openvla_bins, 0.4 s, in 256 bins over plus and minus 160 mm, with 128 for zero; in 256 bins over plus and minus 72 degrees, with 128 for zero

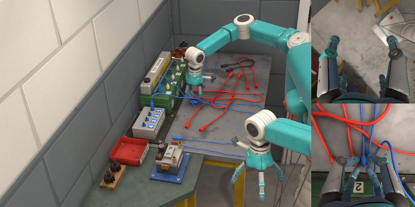R 188 -40 1916, 5 82 56, -87 31 -38, 26, tips 0 -20 123, 19 0 123, 0 19 123, -19 0 123. L 312 235 1224, 9 83 55, 4 -56 83, 126, tips 0 73 123, 73 0 123, 0 -73 123, -73 0 123. Base. Camera 1881, -9 -83 -55

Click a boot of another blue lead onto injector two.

124 134 136 126 130 125 7 128 137 124 113 128 122 128 115 122 142 128 122 128 128 128 128 128 128 255 128 128 128 128 128 128 128 128 128 128 128 128 128 128 128
